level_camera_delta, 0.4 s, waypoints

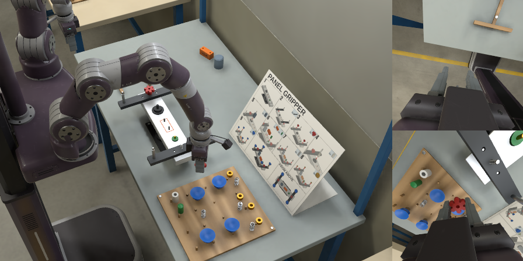R 18 1341 1051, 1 100 0, 11 0 99, 36. L -498 1283 1614, 0 100 0, 44 0 -90, 45. Base. Camera 1448, 0 74 67, 100 0 0

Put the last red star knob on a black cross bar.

R447469573501476501490 L500500500500500500500 B500500499
